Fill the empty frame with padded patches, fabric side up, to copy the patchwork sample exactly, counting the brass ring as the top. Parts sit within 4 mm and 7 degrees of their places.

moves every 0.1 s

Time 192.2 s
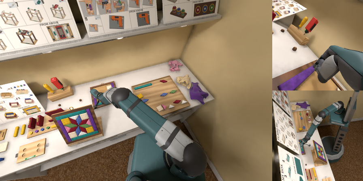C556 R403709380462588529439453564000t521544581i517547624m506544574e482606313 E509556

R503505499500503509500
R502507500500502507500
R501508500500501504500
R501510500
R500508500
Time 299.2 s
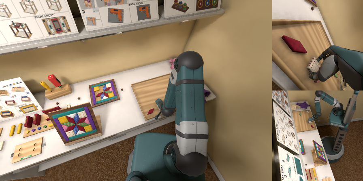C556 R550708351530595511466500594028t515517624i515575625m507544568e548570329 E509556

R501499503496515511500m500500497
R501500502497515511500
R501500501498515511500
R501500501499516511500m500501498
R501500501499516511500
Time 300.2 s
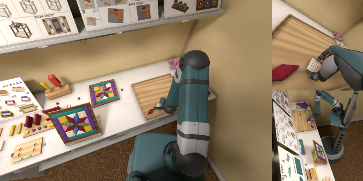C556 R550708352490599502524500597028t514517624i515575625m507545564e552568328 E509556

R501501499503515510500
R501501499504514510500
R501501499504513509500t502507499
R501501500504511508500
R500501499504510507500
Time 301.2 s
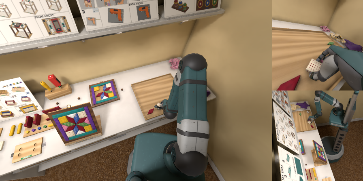C556 R549709352469593520555500583028t515517624i515575625m507545564e554574331 E509556

hold
Rt500505500i500495500
Rt500502500i500498500
Rt500499500i500501500
Rt500497500i500503500
Rt500497500i500503500
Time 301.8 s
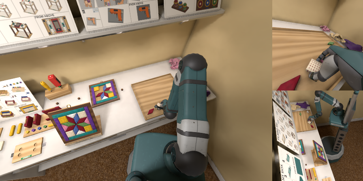C556 R549709352469593520555500583030t515516624i515577625m507545564e554574331 E509556

hold
Rm500500501
hold
Rt500506500i500495500m500499510
hold
Ri500495500
Rt500501500i500497500
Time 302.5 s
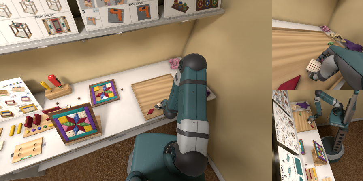C556 R549709352469593520555500583028t515517624i515576626m507544574e554574331 E509556

Rt500505499i501493499m500500498
Rt500506499m500500497
Rt501508499i501493499m500500497
Rm500500497
Rm500500497
Rt500507499m500500497
hold
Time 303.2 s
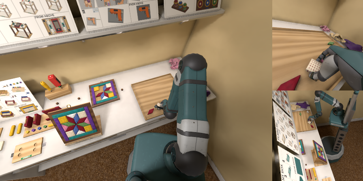C556 R549709352469593520555500583027t515517624i515575625m507544568e554574331 E509556

R500498500m500500497
R500492500
R499485500
R496478500500499500500
R490474501500497500500
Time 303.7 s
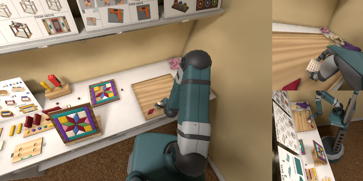C556 R548701352469593520554500584027t515517624i515575625m507544565e553567327 E509556

R476476503500493500500
R462482506500489500500
R453490507500487500500
R448495508500486501500
R446498508500486501500
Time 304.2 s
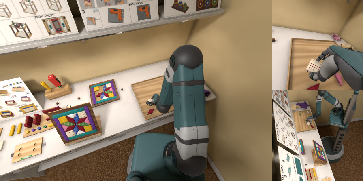C556 R526694356465593513535500594027t515517624i515575625m507544565e539559321 E509556

R445499508500486501500
R445500507500486501500
R445500507501487501500
R445499508501488501500
R445499508500488501500
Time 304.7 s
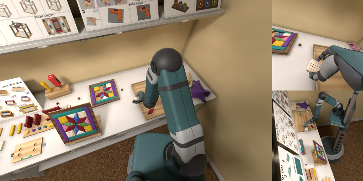C556 R497694360462592504511500599027t515517624i515575625m507544565e523559318 E509556

R444500507500489501500
R445500506500489501500
R446500506500490501500
R446499507500491501500
R446500507500491501500
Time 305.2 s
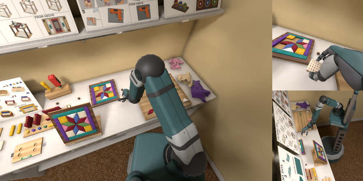C556 R468694364461592497492500600027t515517624i515575625m507544565e509563315 E509556

R446500507500492501500
R446499507500492501500
R447499506500493500500
R447500506500493501500
R447500507500494501500
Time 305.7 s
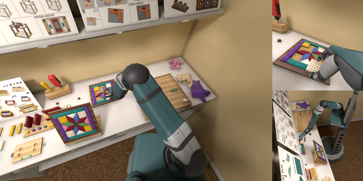C556 R439694368462592491478500598027t515517624i515575625m507544565e498570312 E509556

R451501506500494501500
R455503506500495501500
R461506505500496501500
R468509504500497501500t501507499m500501499
R478513503501498501500
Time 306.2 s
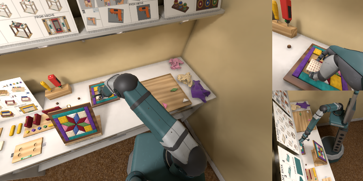C556 R417698371462592488471501596028t515517624i515575625m507544565e489581311 E509556

R485516502501498501500
R493515501
R498511501500500500500
R500506501
R501502500
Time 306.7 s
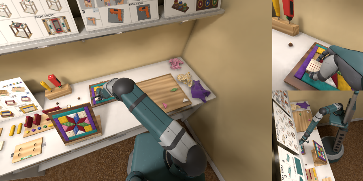C556 R414704372462592488469500595028t516517624i515575625m507545564e486589312 E509556

hold
hold
R501500500
R502500499500501501500
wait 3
Rt501505500i500495500
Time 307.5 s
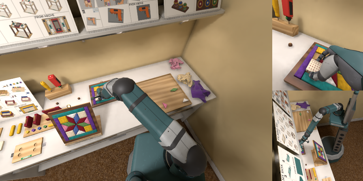C556 R415704371461591488470500595028t516517624i515575625m507545564e487588312 E509556

Rt500502500i500498500
Rt500499500i500501500
Rt500497500i500503500
Rt500496500i500504500
hold
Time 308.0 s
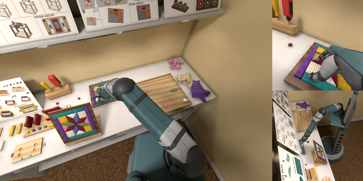C556 R415704371461591488470500595033t516514624i515579626m507545564e487588312 E509556

Ri500502500m500499504
Rm500499507
Rm500499507
Rm500500505
hold
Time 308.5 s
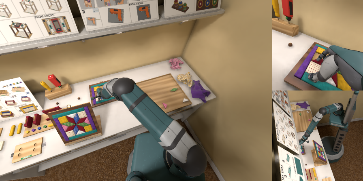C556 R415704371461591488470500595035t515513624i515580626m507544573e487588312 E509556

Rm500500502
hold
R500499500t500496500i500504500
R502493500
R505486500500500499500
R513482499501499497500
R522483497501498496500
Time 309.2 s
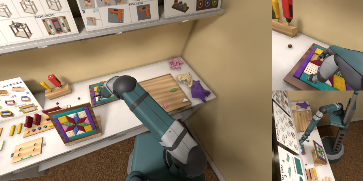C556 R418699371463592488469500595040t515509624i515584626m507543574e488583312 E509556

R532486496502497494500
R540490495503496492500
R547495494503496491500
R550498494503495491500
R551499494503495491500
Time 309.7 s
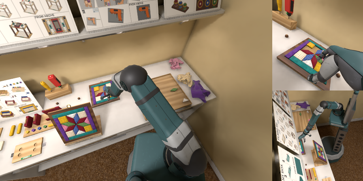C556 R441694368477597491463499593040t515509624i515584626m507543574e497570312 E509556

R551500494503495491500
R551500494504495490500
R551500495504494491500
R552500495504495491500
R552500495504495491500
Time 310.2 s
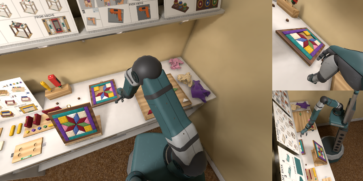C556 R469694365494600498454499589040t515509624i515584626m507543574e508561313 E509556

R552501494504495491500
R552501494504496491500
R552500495505497491500
R553500495505497492500
R553501494505498491500
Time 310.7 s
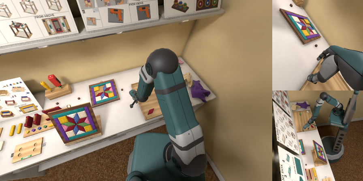C556 R497694361509599507447499585040t515509624i515584626m507543574e519557314 E509556

R553500495505499491500
R553500495505500492500
R553501494505500491500
R554501494505501491500
R554501494505502491500
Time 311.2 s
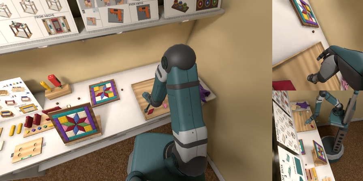C556 R525694358525596516447500585040t515509624i515584626m507543574e533555317 E509556

R553501494505503492500
R552502495505504492500
R548504496504504492500
R542506496503504493500
R536509496503504494500
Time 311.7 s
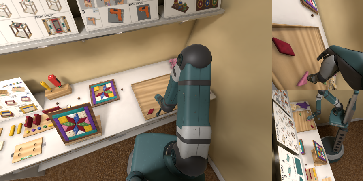C556 R551696355539590521452500588040t515509624i515584626m507543574e547559321 E509556

R529512497503503495500
R520515498502502496500
R512516498
R505510499
hold
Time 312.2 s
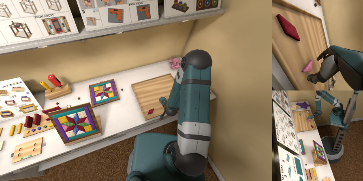C556 R560703354545587523455500589040t515509624i515584626m507543574e554567327 E509556

hold
R500506500
R500513501
R500515501
R499512501
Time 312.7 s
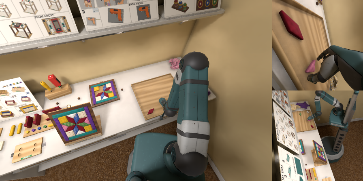C556 R560707354545587522455500589040t515509624i515584626m507543574e554572329 E509556

R494507500500498500500
R489502501500497500500
R483500503500495500500
R479500505500494500500
R480500507500494500500
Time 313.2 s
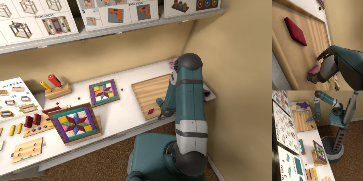C556 R553709356543587526449500586040t515509624i515584626m507543574e549574331 E509556

R482500509500495500500
R486500509500496501500
R490500507
R494499504500499500500
hold
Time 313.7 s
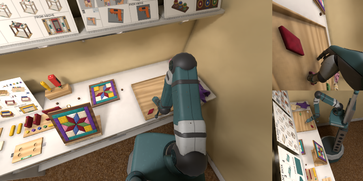C556 R547709360541587528444500583040t515509624i515584626m507543574e544573331 E509556

R500500500500500500500
hold
Rt500505500i500496500
R504500497501500499500i500497500m500500499
R509500494501500498500t500505500i500497500m499500500
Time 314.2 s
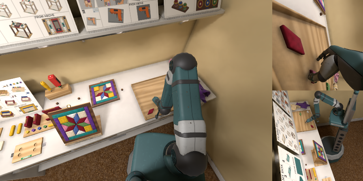C556 R548709359542586529444500583035t515513624i515581626m507543574e545573331 E509556

R512500494502501498500t500504500i500495500
R512500495502501498500t500509500i500490500m500500501
R512500497501501497500t500502500i500497500m501500500
R511500499501501497500t500504500i500496499m500500497
R507500499t500503500i500496500m500501500
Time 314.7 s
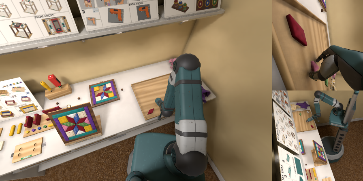C556 R554709358546583530445500584024t515519624i515574625m506543573e549575332 E509556

Rm500500501
Ri500498500
Rt500504499i500495499m500500498
Rt500504500i500494500m500500501
Rt500504500m500500501
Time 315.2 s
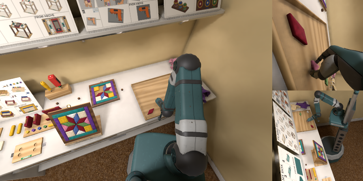C556 R554709357546583530445500584016t516524624i515567626m506543574e549575332 E509556

Ri500496500
Rt499504500i500494500
Ri500494500
Rt499500500i500498500
Rt501503499i501496498m500500498
